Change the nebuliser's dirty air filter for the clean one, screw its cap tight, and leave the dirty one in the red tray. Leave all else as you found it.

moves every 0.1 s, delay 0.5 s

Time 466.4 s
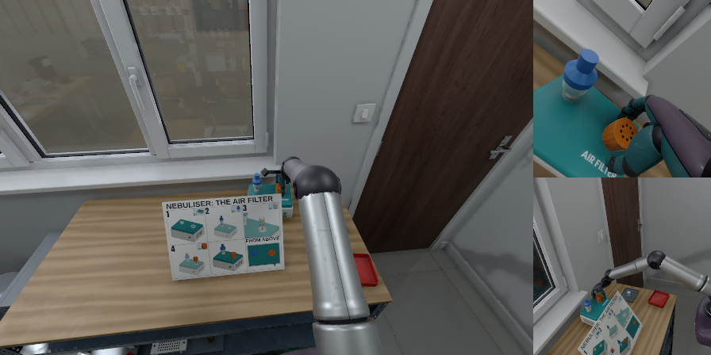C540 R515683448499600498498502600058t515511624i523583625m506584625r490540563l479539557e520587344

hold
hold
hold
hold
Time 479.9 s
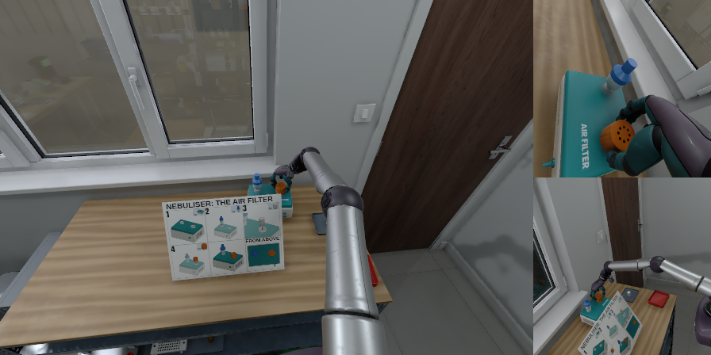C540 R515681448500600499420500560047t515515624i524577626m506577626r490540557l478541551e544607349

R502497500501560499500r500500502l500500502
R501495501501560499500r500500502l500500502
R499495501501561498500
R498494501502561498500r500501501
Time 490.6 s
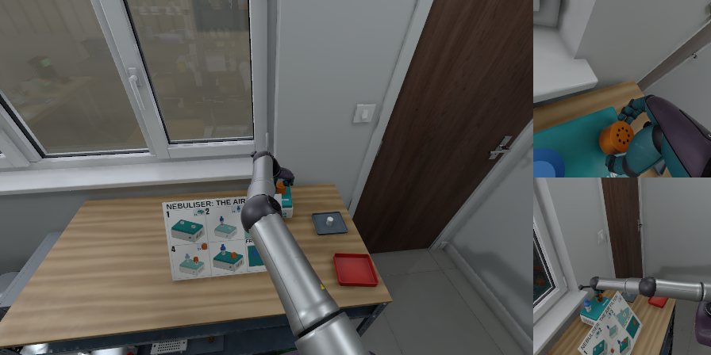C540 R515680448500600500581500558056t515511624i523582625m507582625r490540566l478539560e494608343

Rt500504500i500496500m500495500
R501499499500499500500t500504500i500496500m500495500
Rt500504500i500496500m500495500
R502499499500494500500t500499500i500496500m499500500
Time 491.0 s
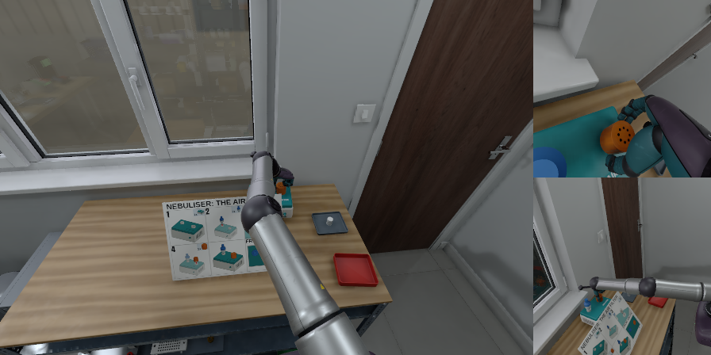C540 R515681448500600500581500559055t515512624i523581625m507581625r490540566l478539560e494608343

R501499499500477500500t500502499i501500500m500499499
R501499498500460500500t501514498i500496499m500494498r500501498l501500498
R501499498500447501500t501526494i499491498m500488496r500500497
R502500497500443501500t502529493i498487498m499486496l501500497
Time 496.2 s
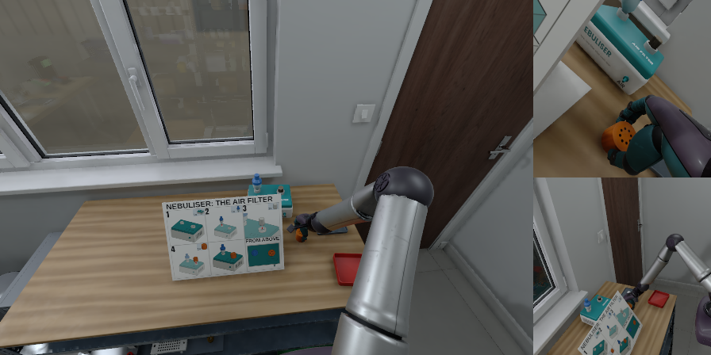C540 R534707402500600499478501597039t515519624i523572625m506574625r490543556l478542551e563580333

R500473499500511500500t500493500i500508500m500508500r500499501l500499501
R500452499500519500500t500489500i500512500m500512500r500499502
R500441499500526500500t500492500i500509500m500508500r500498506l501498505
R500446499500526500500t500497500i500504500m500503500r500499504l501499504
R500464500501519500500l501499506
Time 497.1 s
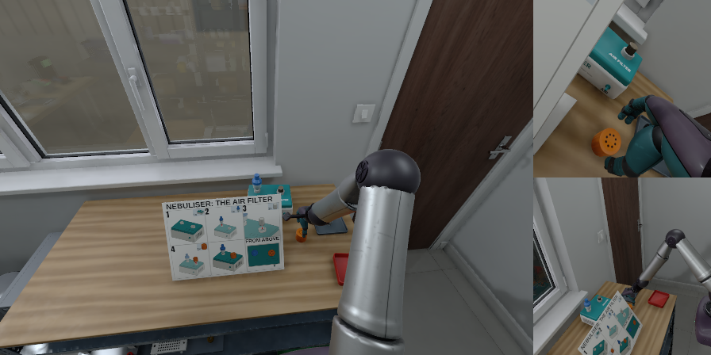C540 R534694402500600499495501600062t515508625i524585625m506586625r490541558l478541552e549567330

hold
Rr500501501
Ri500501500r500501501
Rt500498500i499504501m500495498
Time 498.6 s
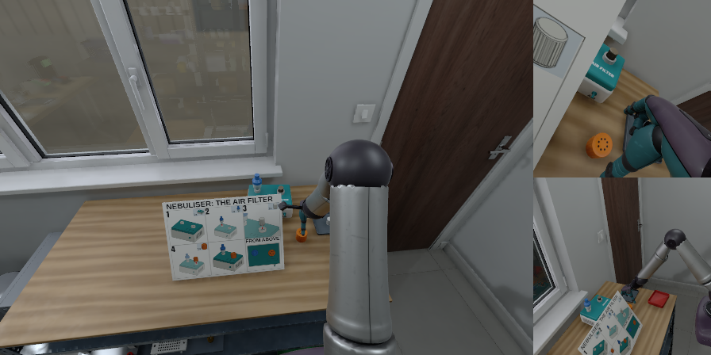C540 R534685403499600500512500599070t515488623i515602625m506544577r490540566l478539559e533560326

hold
R498491510501503504500t500506501i499495500
R496481522501506510500t500512501i499489500
R493469538503511517500t500512501i500491500
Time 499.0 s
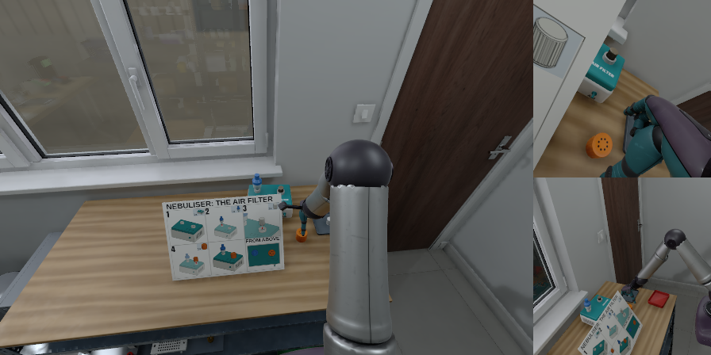C540 R534685403499600500512500599069t515488623i515601625m506543574r490540566l478539559e533560326

R492463549505514523500t500513500e504504503
R490465556507515529500t500513500i500493499e525511508
R490473557509514533500t500504500i500498500e549521513
R491484552511512533500t501512500i501487500m500500498r500500499l500500498e574533515
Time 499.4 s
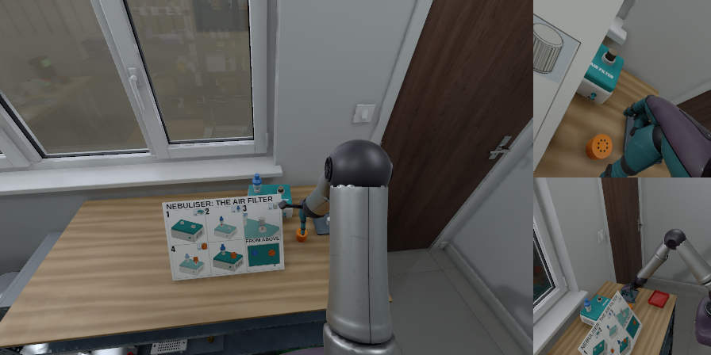C540 R534685403499600500513500599068t515489623i515599626m506543574r490540566l478539559e533560326

R493493546512510532500t500501500i500499500m500501500r500500501l501500500
R494499540512509529500t500512499i500490499m500500499r500500499l501500499
R496502535512508527500t499500500i499501500m500500501r500500501l500500501
R499506527511507522500
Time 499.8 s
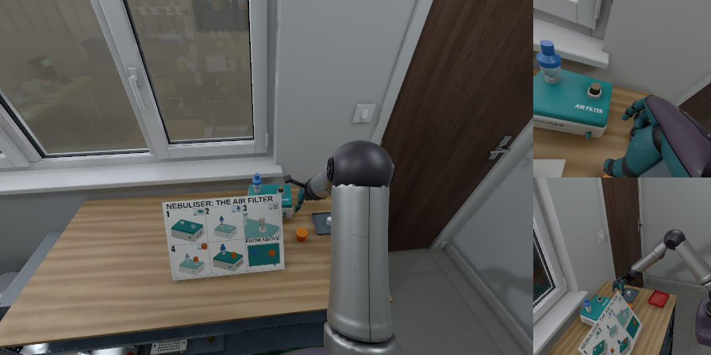C540 R530673421471595508529500596043t515507624i515587626m506543574r490540566l478539559e535561327

R502511516509505517500i500503500
R503511508506504511500t500498500
hold
hold
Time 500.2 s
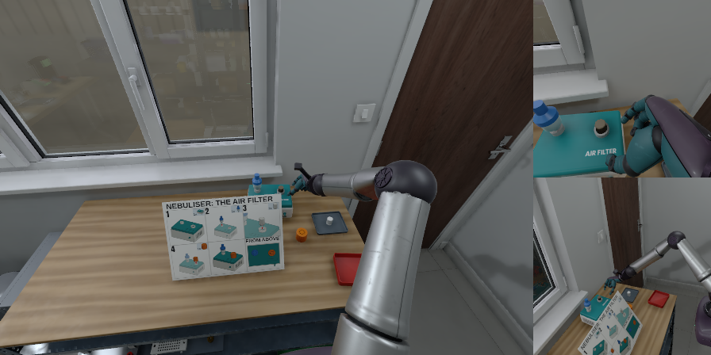C540 R525671437442578524539501592032t515515624i515579625m506544573r490540565l479539559e560574331

hold
hold
hold
R491506502t500505500i500495500
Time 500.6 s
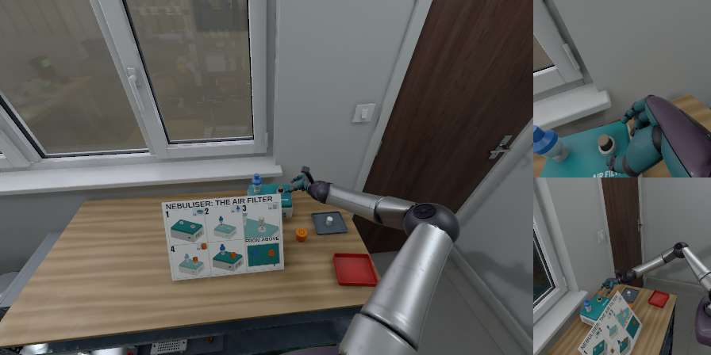C540 R525674443430563534545501589035t515512624i515581625m506544574r490540566l478539559e584602329

R482513506501500500500
R475518509t500505500i500495500
R476518510t500504500i500495500
R482514508t500504500i500495500
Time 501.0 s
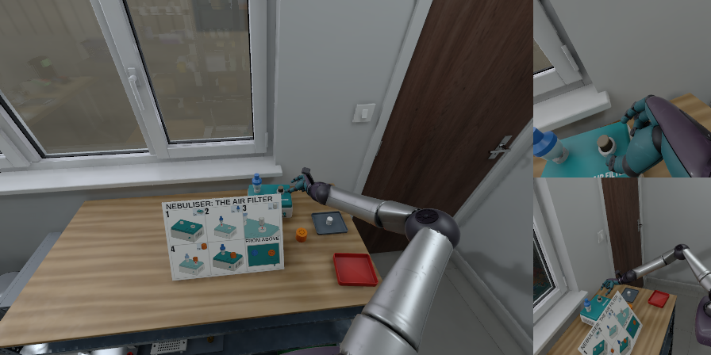C540 R525674444430562535545500589036t515512624i515582625m506544574r490540566l478539559e587606329

R488509505t500504500i500495500
R494505502t500504500i500495500
Rt500504500i500495500
Rt500504500i500495500
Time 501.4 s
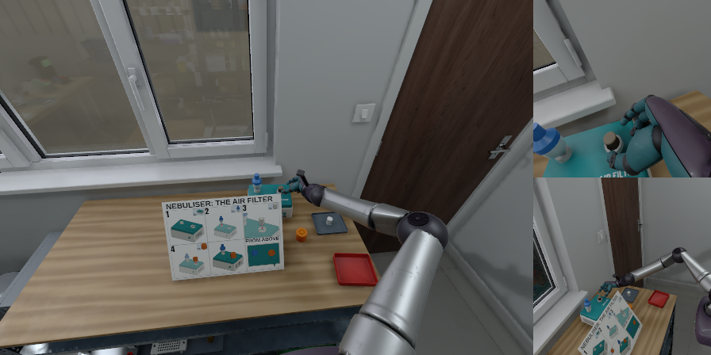C540 R521678446430562535545500589029t515516624i515577625m506544574r490540566l478539559e585612331

Rt500504500i500495500
Rt500504500i500495500
Rt500504500i500495500
Rt500504500i500495500
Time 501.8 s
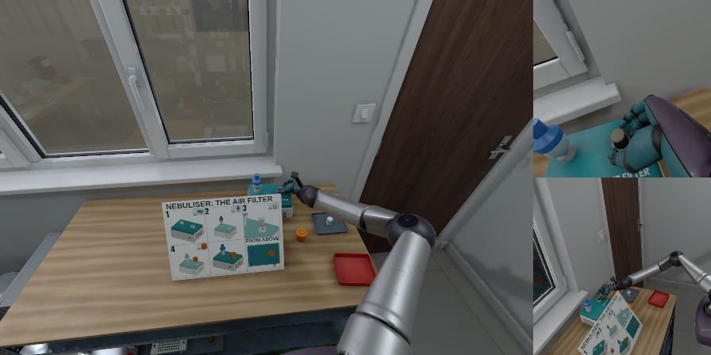C540 R516682448430562536545500589021t515521624i515571625m506544574r490540566l478539559e582617334

Rt500502500
Rt500504499i500495499
Rt500509498i501491497m500500497r500500497l501500498
Rt501512497i502489496
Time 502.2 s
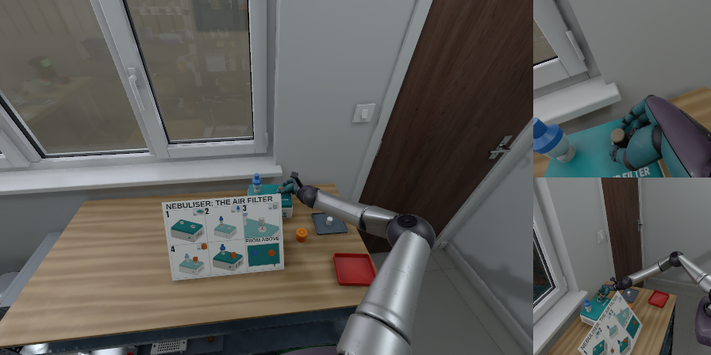C540 R516682448430562536545500589014t515526624i515565626m506544574r490540566l478539559e582617334

Rm500500497l501500497
R500497499t501513497i502489497m500500497r500500497
R500495499m500500497l500500498
R500489499m500500497r500500497l500500498
R499484498
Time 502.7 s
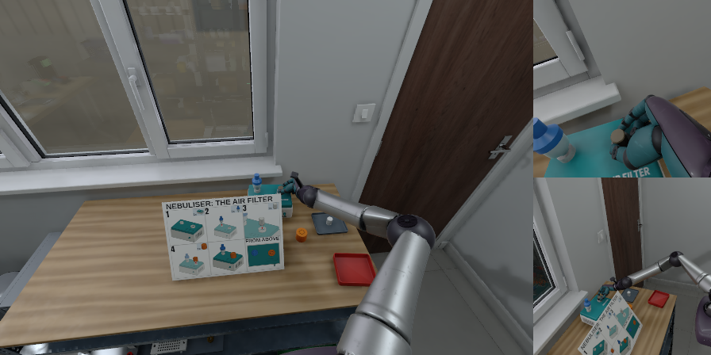C540 R516682448430562536545500589011t515527624i515562626m506544573r490540565l479539558e582617334

R505477491500503500500i501488496m500500497r500500497l500501498
R515473478500509500500
R528477462500514499500m500500497r500501497l500501498
R538488449500518500500
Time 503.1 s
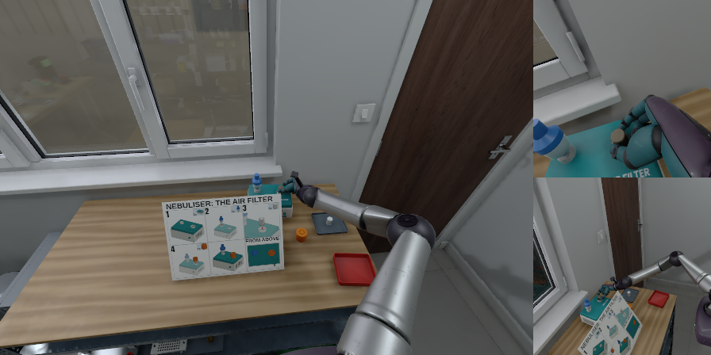C540 R516681448430562536545500589010t515528624i516562625m506544569r491540562l479540556e582617334

R544500441500519500500m500501497l500501498e549526450
R546508438500520500500r499501499
R547511438501520500500
R547512438501519500500
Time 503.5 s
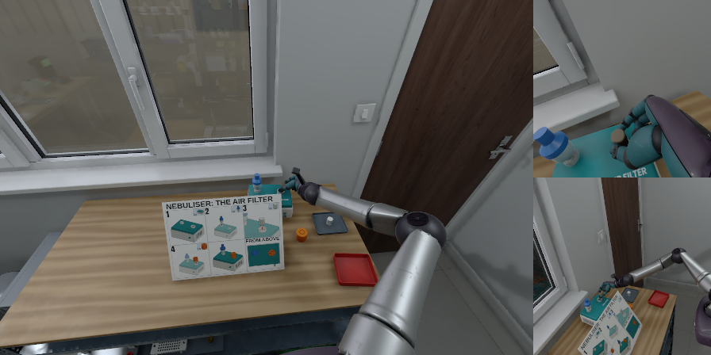C540 R519674444432562540550500586010t515528624i515562625m506544566r491540559l479540553e585612332

R547514437500519501500r500502499e529522446
R547514437500519501500e525521445
R546515437500520500500e521520446
R546514438500520500500e516517447
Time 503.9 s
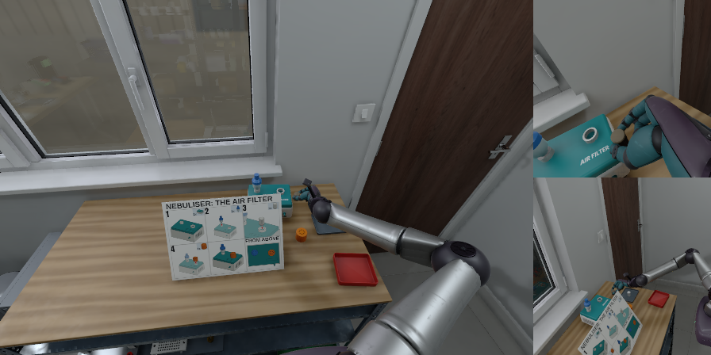C540 R533674426443562554568500573011t515528624i515562625m506545563r490541557l478541551e600618316

R546515438500520500500e513517445
R546514438499520500500e512513442
R546516438499520500500e508514441
R546516438499520500500
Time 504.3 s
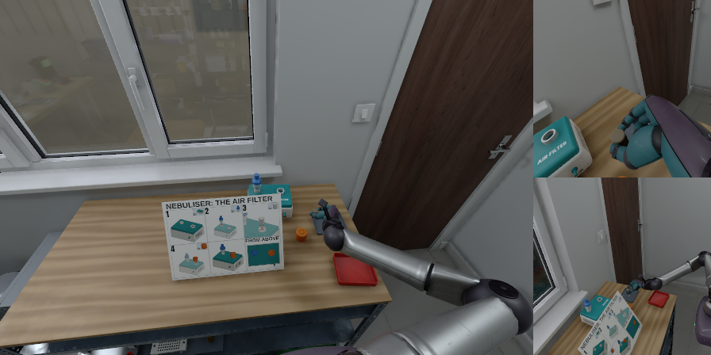C540 R550678405456561566583500556011t515528624i515562625m506545563r490543556l478542551e610626298

R542518443500519500500
R536518450500517500500
R526520464500514500500e499501478
R514522479500511500500e500502498
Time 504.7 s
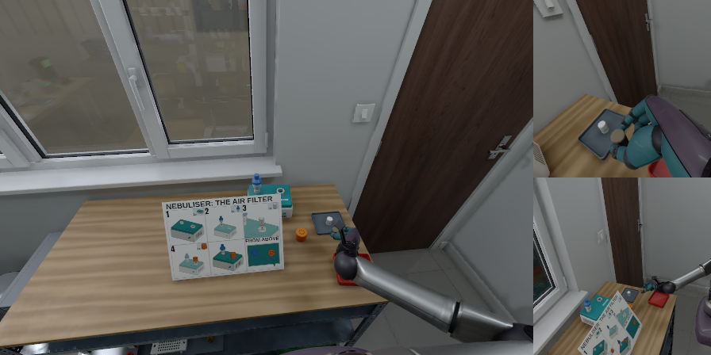C540 R566683385473561574594500535011t515528624i515562625m506545563r490543556l478542551e615631279

R505519492499507500500
R501512498
hold
hold
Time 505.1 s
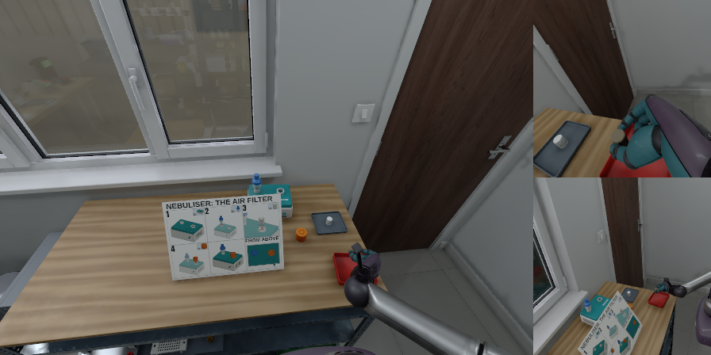C540 R579687368487561578599500516011t515528624i515562625m506545563r490543556l478542551e616635261

hold
hold
hold
R499500500
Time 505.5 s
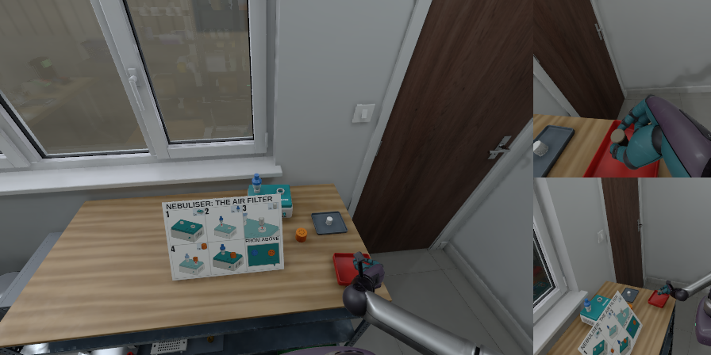C540 R583694363495561579600500506011t515528624i515562625m506545563r490543556l478542551e616636260

R499500501
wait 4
R496503506
R493507512
R491515516
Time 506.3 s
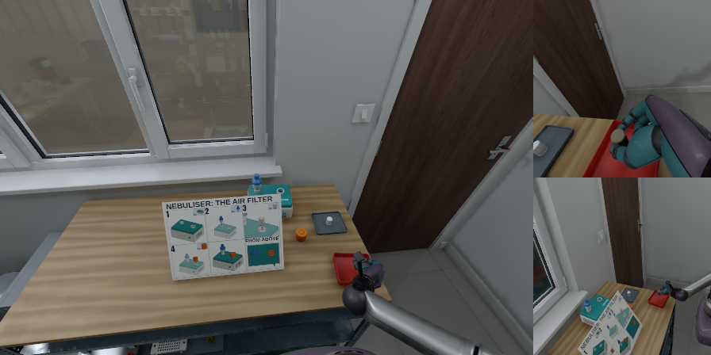C540 R583694363495562578600500506011t515528624i515562625m506545563r490543556l478542551e616636261

R491522515
R494525510e495521514
R497522505
R499517501
R499511499
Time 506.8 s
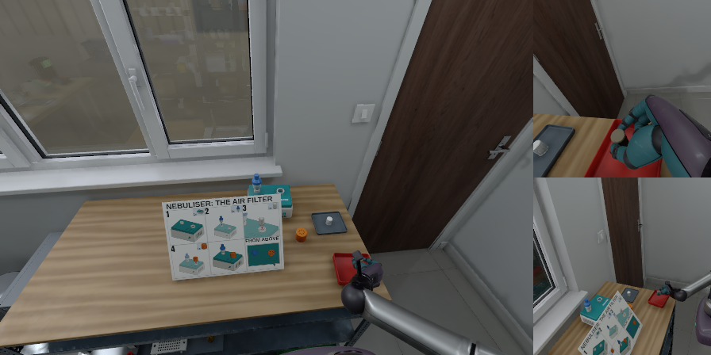C540 R582695365495562578600500506011t515528624i515562625m506545563r490543556l478542551e616637263

hold
hold
hold
Rt501510498i501492498
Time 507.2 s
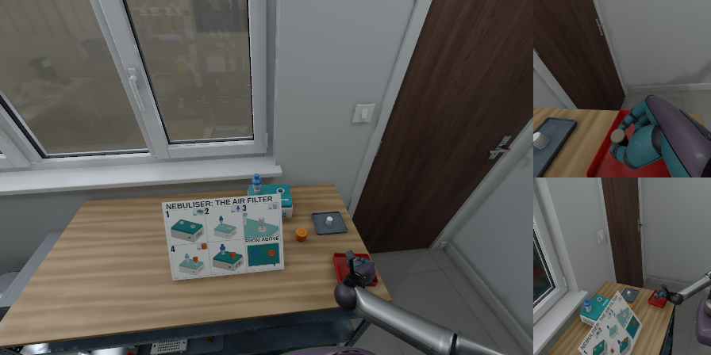C540 R580702369495562578600500506011t515528624i515562625m506545563r490543556l478542551e614643269

R500500499t500503499i500497499
R500498499t500499500i500501500
R500494499t500497500i500503500
R500483499t500495500i500505500
